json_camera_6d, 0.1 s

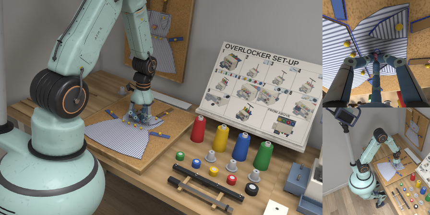R -87 50 1224, -9 87 49, 96 -5 27, 8, tips 0 -13 145, 9 6 145, -10 6 145. Base. Camera 668, 9 -87 -49
{"arm": {"position": [-0.087, 0.050, 1.224], "rotation": [-0.254, -0.492, 0.832, 0.963, -0.048, 0.266], "gripper": 0.008, "thumb": [0.000, -0.013, 0.145], "index": [0.009, 0.006, 0.145], "middle": [-0.010, 0.006, 0.145]}, "base": [0.000, 0.000, 0.000]}

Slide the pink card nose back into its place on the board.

{"arm": {"position": [-0.090, 0.049, 1.228], "rotation": [-0.152, -0.495, 0.856, 0.984, 0.004, 0.177], "gripper": 0.005, "thumb": [0.000, -0.012, 0.144], "index": [0.008, 0.005, 0.144], "middle": [-0.008, 0.005, 0.144]}, "base": [0.000, 0.000, 0.000]}
